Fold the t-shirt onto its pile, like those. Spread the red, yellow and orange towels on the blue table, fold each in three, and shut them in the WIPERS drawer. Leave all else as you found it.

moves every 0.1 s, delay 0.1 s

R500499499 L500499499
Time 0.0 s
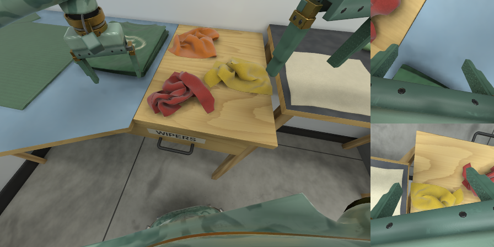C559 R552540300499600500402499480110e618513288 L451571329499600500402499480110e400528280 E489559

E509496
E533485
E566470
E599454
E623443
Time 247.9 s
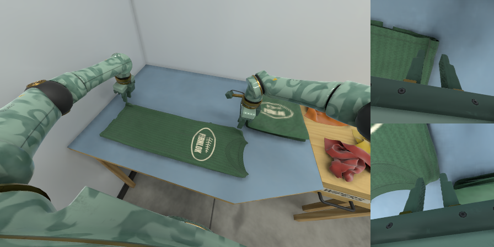C552 R562625347500600500529500596026e588544285 L422625391478597511529496596026e413561317 E517552

hold
hold
hold
hold
R497497495501503500530 L506497498500503499530
R494493491502506500500 L512494496499506499500
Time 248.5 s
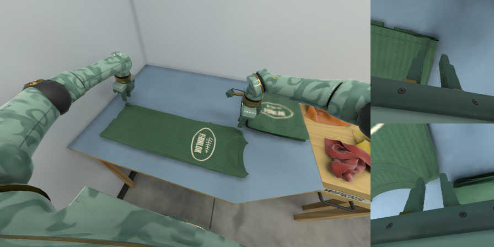C552 R562625347500600500530500595026e589543285 L422624391478597511530497595029e412561317 E517552

R490489486502509500500 L518490492497509499500
R487487482503511500500 L524487490497511498500
R484485479503513500500 L528486489496513498500
R482484478503515500500 L531485488496515498500
R482485479503516500500 L533486487495515498500
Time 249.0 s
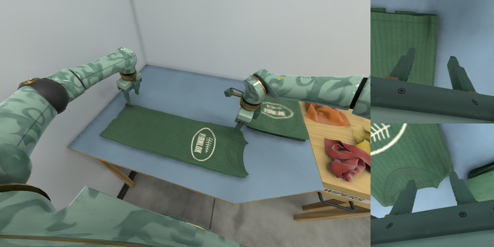C552 R556618338501600505548495587056e595537282 L434618386482598509548500587056e411559317 E517552

R481486481504515500500 L532487487495515498500e505494503
R481488483504515500500 L532489487495515497500e506494504
R481490484503516500500 L531491487495515497500
R482493487503516500500 L531494486495515498500
R482496490504515500500e493494503 L532495487496516498500
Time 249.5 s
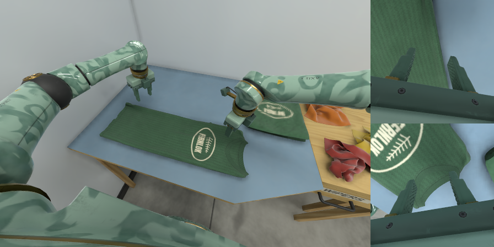C552 R546612329503599511571490569056e597531281 L451613379488599505571505570056e414557319 E517552

R482498492504515501500 L532497487496516498500
R481499493503515502500 L531499486495515498500
R481500494503515503500 L531500486495515498500
R480500494503515503500 L531499487495515498500
R480500495504515503500 L531499487495515498500
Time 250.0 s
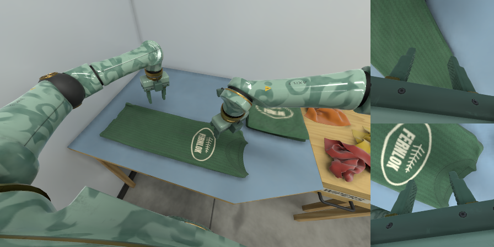C552 R536611325504599516588489545056e593531283 L468612372492600500589507545056e421558321 E517552

R479500496504515503500 L530500486495515498500
R479501496504515502500 L531501486495515497500
R478502497503515502500 L530501486496515498500
R478502498503515503500 L530501486496515498500
R478502499504515503500 L530501486495515498500
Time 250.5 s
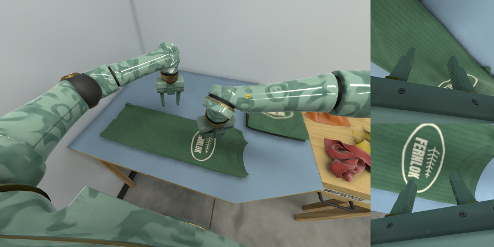C552 R524612323505598521598491518056e586533286 L485613365495600493598507518056e431560323 E517552

R477502500504515503500 L530501486495515498500
R476503500504515502500 L530502486496515498500
R476504502504515502500 L530503485496515498500
R477504503504514503500 L529503486495515498500
R478505503503513503500 L527503487495514498500
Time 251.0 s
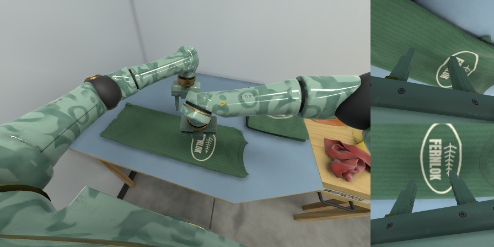C552 R512614324507596526599496488056e575538289 L501614358495599485599504489056e445561323 E517552

R480505504503512502500 L524503488496512498500
R484504504503509501500 L518503490498510498500
R489502502502507501500 L512502493499507499500
R494501501 L507501496
hold
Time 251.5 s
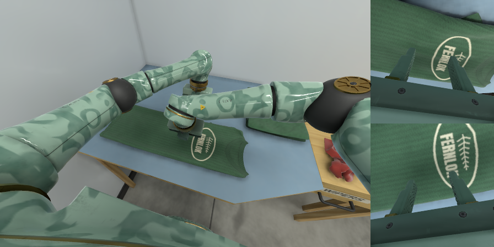C552 R503616326509596528595499470056e565542291 L511616353494598481596500470056e455563322 E517552

L500499500500500500500
hold
B500501500
B500508500
B500520500
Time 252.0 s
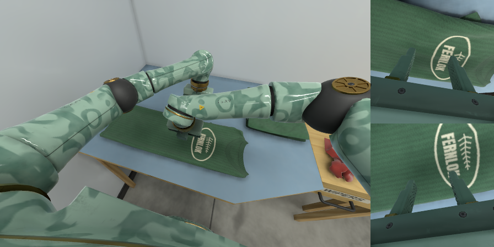C552 R503616326509596528596500470056e564542291 L511616353494598481595500470056e456562322 E517552

B500532500
B500539500
B500539500
B500533500
B500522499
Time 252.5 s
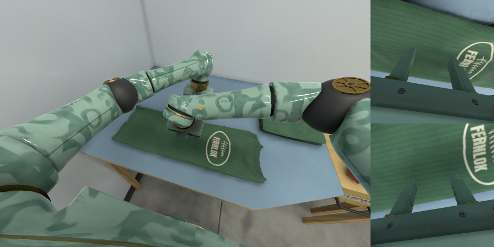C552 R503616326509596528596499470056e567542290 L512616353494598481595500470056e459562321 E517552

L502500499500500500500
hold
hold
hold
L498499500
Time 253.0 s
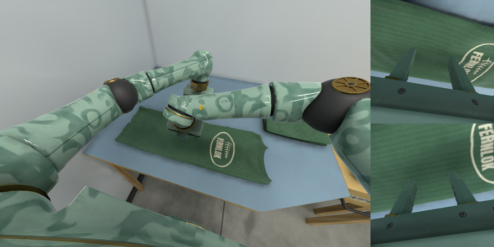C552 R503616326509596528596499470056e564542291 L511616353494598480596500470056e456563322 E517552

hold
hold
hold
hold
R499504499 L499504497
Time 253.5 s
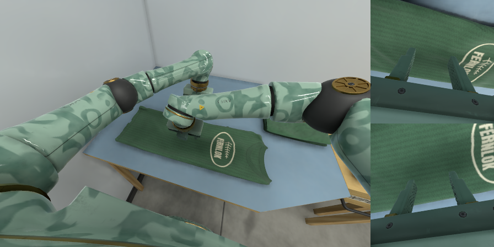C552 R503616326509596528596499471056e564542291 L511616353494598480595500470056e456563322 E517552

R500509497 L498509494
R500515496 L497516492
R499520497 L497521490
R499525498 L497525490
R500527498 L497527492
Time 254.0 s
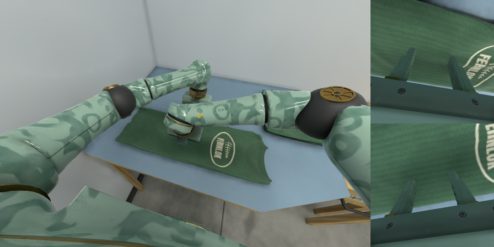C552 R502624325509596528596499470056e563546291 L510624350494598480595500470056e454567321 E517552

R500526498 L498527494
R500524500 L499525495
R500519501 L500519497
R500513501 L500513499
R501507500 L500506499
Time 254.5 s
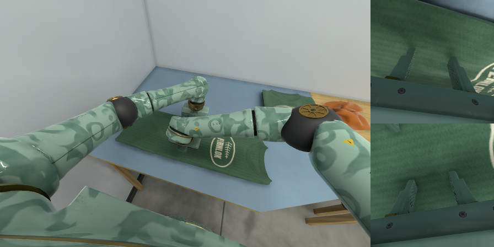C552 R502637325509596528595499470056e561555289 L510636347494598480596500470056e454574317 E517552

L500502499
R500499499
hold
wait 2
R500500500 L499500500
R500501500 L499502499
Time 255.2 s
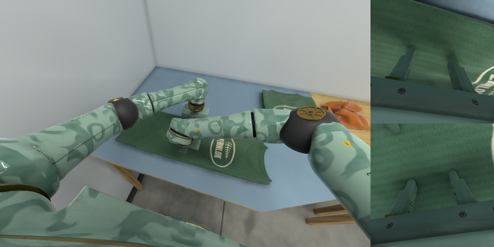C552 R503638325509596528595499470056e561556289 L510638347494598480595500470056e454575317 E517552

R500502500 L500503499
R500502500 L500503499
R500501500 L500503499
R500501500 L499504498
R500502500 L500504498
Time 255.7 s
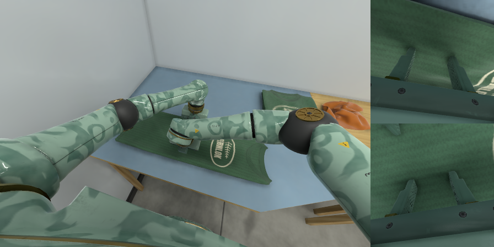C552 R503639325509596528595499470056e561557289 L509640347494598480596500470056e454576316 E517552

R500502500 L500503499
R500501501 L499504499
R500501501
R500502500 L499503499
hold
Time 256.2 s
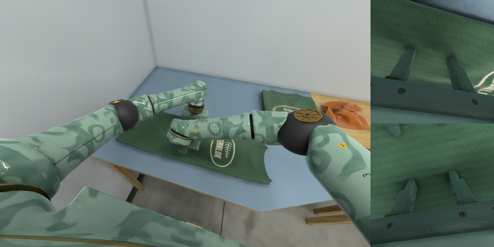C552 R503640326509596528595499470056e560558289 L509640347494598481595500470056e454576316 E517552

hold
R501501501
R501502501
hold
R500501500500500500500
hold
hold
hold
hold
R501502501
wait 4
R500502500500500500490 L500503499499500500490
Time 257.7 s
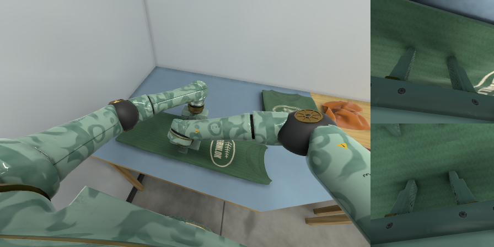C552 R503640326509596528596500470056e561558289 L509640347494598481595500470056e454576317 E517552

R500503501500500500490 L500503499499500500490
R501502501500500500490 L499503498500500500490
R501502500500500499490 L499504499500500500490
R501503500500500499490 L499503499499500500490
R501503500500500500490 L500503499499500500490
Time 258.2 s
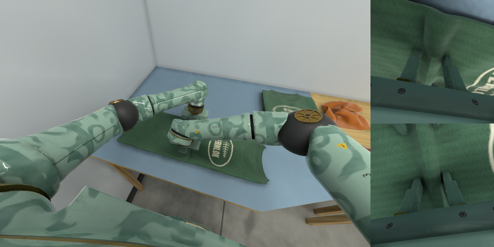C552 R503640326509596528596500471032e561558289 L509640347494598481596500470030e454576317 E517552

R501503500500500500490 L500504499500500500490
R501502500500500500490 L500503499500500500490
R501502500499500500490 L499503499499500500490
R501503501499500499491 L499504500499500501491
R501503501500500499493 L499504500500500501494
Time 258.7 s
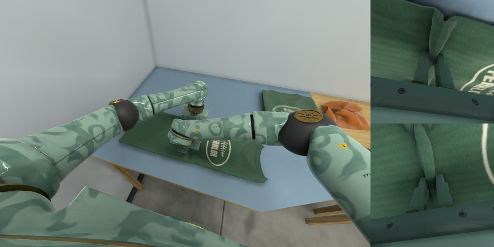C552 R503640326508596528596500471011e561558289 L509640347494598480596500470011e454576317 E517552

R501503500500500500495 L499504499500500500494
R500503500500500500495
R500502500 L499503499
hold
R500503500
hold
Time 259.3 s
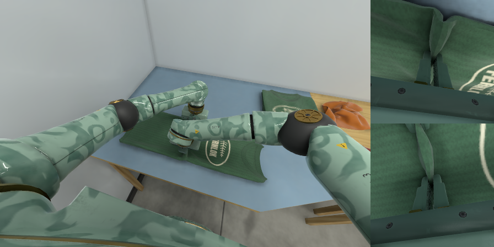C552 R503640326509596528596500471007e561558289 L509640347494598481596500471007e454576317 E517552

L499504499
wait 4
R500502500
hold
hold
R500503500 L499503500
hold
L499504499
hold
hold
R500496500 L499497500
R500487500 L499488500500500500500
R500477500 L500477500
R500469499501500500500 L501468500501500500500
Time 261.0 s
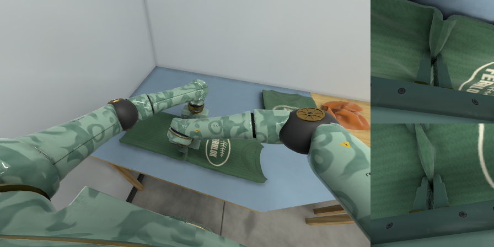C552 R503637325509596528596500471007e561556289 L509638347494598480596500471007e453575317 E517552

R501463499 L501462500501500500500
R500459500501500500500 L500458501501500500500
R500458501502500499500 L500457501501500500500
R500458501502501499500 L500457501501500499500
R500458500502501499500 L501457500501500499500
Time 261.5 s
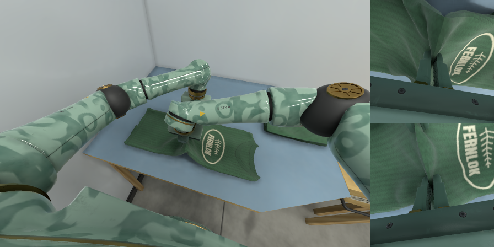C552 R503617326509595531596500471007e565543291 L509618347494598483596500471007e449566321 E517552

R500457501503500499500 L501456501502500500500
R500457501503500499500 L501456501502500500500
R500457501502500498500 L501456501502500499500
R501457501502499497500 L501455502502499498500
R501455501502498497500 L501454502502498497500
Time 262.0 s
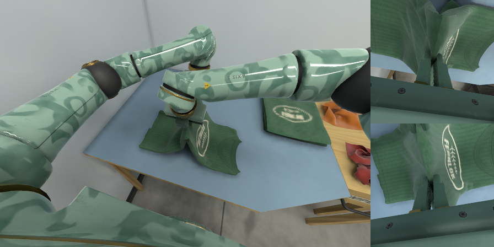C552 R503594326511593535596500471007e566527290 L509595348496599487596500471007e447551325 E517552

R502453501502498496500 L501453501502497496500
R503453501502498496500 L501453502502497496500
R503455501503497496500 L501455502502497496500
R504458501502497495500 L502459502502497496500
R505465501501496494500 L502465501501496495500
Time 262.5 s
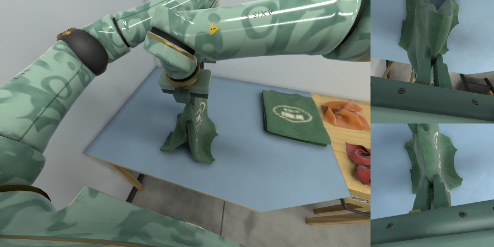C552 R504570327515590540597495475007e565510285 L510570349503600491597495475007e445535326 E517552

R505471501501494494500 L501471501500494494500
R506476501500492493500 L501476501499492493500
R507478501499490492500 L502478501499490491500
R508480500499489491500 L501480500499489491500
R509482500498489491500 L501482500498489491500
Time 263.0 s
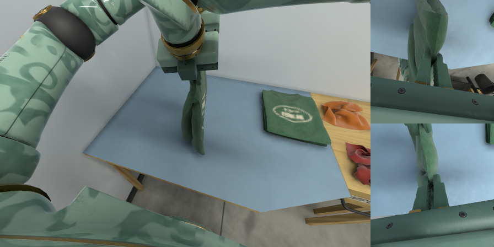C552 R508554328520588543598483488007e564499280 L511555349516598492598483488007e442528326 E517552

R511483500498489491500 L502483500498489491500
R512484500499489491500 L501485500498489491500
R512485500499489491500 L502485500498489491500
R512486500498490491500 L501486500498489491500
R512486500498490491500 L502486500498490491500
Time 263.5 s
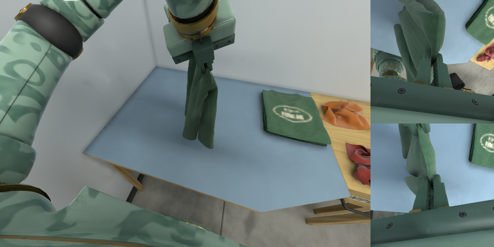C552 R513546328526585546594467509007e566492275 L512546350534594494594467509007e435527325 E517552

R513487500499489491500 L502487500498489491500
R513487501499489491500 L502487500499489491500
R513487501500489491500 L502487500500489491500
R512486501501489492500 L503486500501489492500
R513487502502488493500 L504487500502488493500
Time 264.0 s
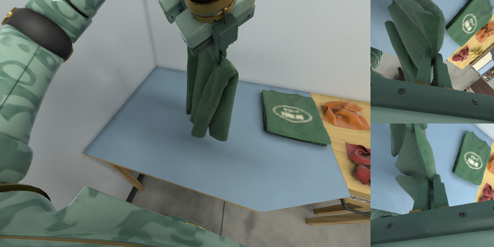C552 R520539329530581550583452528007e569487270 L513539350549587501583452528007e429528325 E517552

R515487503503488493500 L505487499503488493500
R515488503503488493500 L505487499504488493500
R515489504503488493500 L506487499504488493500
R515489504503488493500 L506488499504488493500
R515489505503488493500 L507489499503488493500
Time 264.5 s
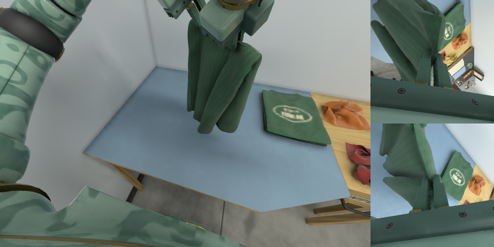C552 R528532331527574561568440542007e577484265 L516533350558579518568440542007e426528324 E517552

R516489505503488493500 L507489499503488493500
R516489506503489493500 L507489499503489493500
R515489506503489493500 L507489499504488493500
R514490507503488493500 L507489499504488493500
R514490507504488493500 L507489499504488493500
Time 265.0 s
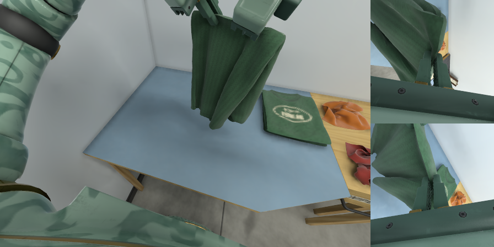C552 R536527335522567571550430551006e587483260 L520527350562570536549430551007e425526323 E517552

R514490507504488494500 L508490499504488494500
R513490508504488495500 L507490499504488495500
R513491509504488496500 L507489500505488495500
R512491509505487496500 L507490501505488496500
R510491509505488497500 L506491501505488497500
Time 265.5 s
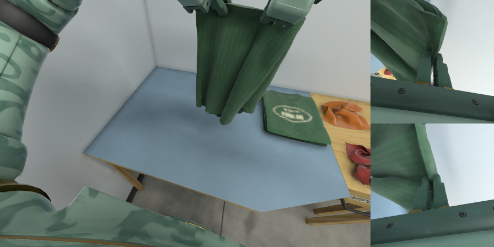C552 R543522340511560579530422555006e598486256 L524522350559560555529421555007e428522323 E517552

R509492509505490497500 L506493500505489498500
R507494507504492498500 L504494500504492498500
R505496505502494499500 L502495500503495499500
R502497502501497499500 L501497500501497499500
R501499500
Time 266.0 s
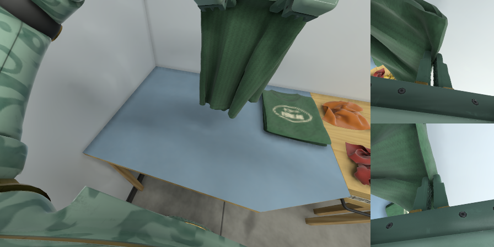C552 R548518344499553585517417553006e606491253 L526518350551553568517416552007e433517323 E517552

hold
hold
hold
hold
hold
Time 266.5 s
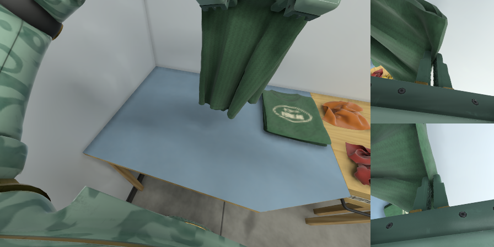C552 R548518344499553585516416552006e606492253 L527518351550553569516416553007e433516323 E517552

hold
hold
R499499499
hold
hold
